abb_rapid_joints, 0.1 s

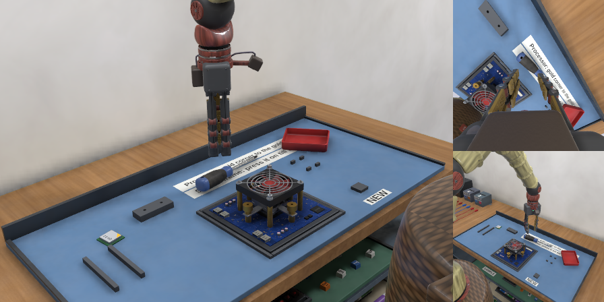R joints -15 25 30 84 0 40 -53, 628 158 117, 1 1 -100, 92 -39 1, 45. Torso joints 253. Camera -304 622 596, 80 -41 -43, -48 -88 -4
MoveAbsJ [-14.7,25.4,29.6,83.6,0.3,40.2,-52.9], vmax, fine, tool0;
g_MoveTo 44.7;
Set_torso [253.3];

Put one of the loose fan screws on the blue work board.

MoveAbsJ [-13.9,22.1,30.9,87.3,0.0,39.3,-26.9], vmax, fine, tool0;
g_MoveTo 16.7;
